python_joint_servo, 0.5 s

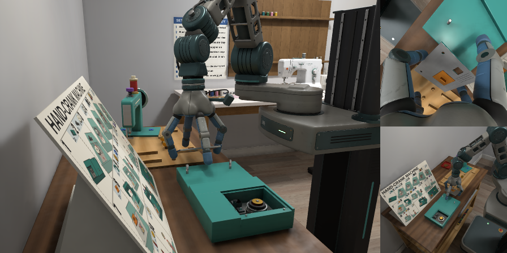R joints 45 -80 21 120 -7 35 38, 446 112 63, -1 12 -99, 100 1 -1, 98, tips 0 -58 157, 98 0 156, 0 59 158, -103 0 154. Torso joints 581. Base. Camera 657 812 324, -26 -93 -26, -96 27 0
arm.servo_j([0.785, -1.389, 0.371, 2.098, -0.126, 0.605, 0.670])
arm.gripper.move(0.098)
arm.move_thumb(0.000, -0.058, 0.157)
arm.move_index(0.098, 0.000, 0.156)
arm.move_middle(0.000, 0.059, 0.158)
arm.move_ring(-0.103, 0.000, 0.154)
torso.move(0.581)
base.move(0.000, 0.000, 0.000)

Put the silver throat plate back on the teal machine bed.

arm.servo_j([0.790, -1.375, 0.301, 2.102, -0.060, 0.708, 0.705])
arm.gripper.move(0.083)
arm.move_thumb(0.000, -0.050, 0.156)
arm.move_middle(0.000, 0.045, 0.156)
arm.move_ring(-0.109, 0.000, 0.150)
